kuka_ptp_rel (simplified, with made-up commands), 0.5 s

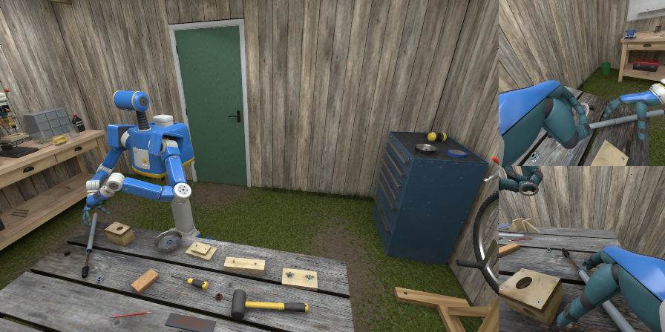R joints 15 38 -40 119 31 -50 65, 476 -11 131, -6 64 -76, 100 9 0, 96, tips 15 -12 123, 21 106 124, 4 106 125. L joints 26 47 -16 120 71 -72 35, 505 112 278, -20 -49 -85, -93 37 0, 0, tips 17 -38 106, 19 -52 107, 7 -45 64. Torso joints 637. Base. Camera 988 1366 981, -77 -48 -43, -51 86 -4

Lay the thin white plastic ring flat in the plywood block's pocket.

R: PTP_REL {A1 0.37, A2 -3.52, A3 -2.46, A4 -0.34, A5 -3.02, A6 -1.38, A7 0.20}
L: PTP_REL {A1 0.03, A2 -0.02, A3 -0.04, A4 0.02, A5 -0.05, A6 -0.01, A7 0.05}
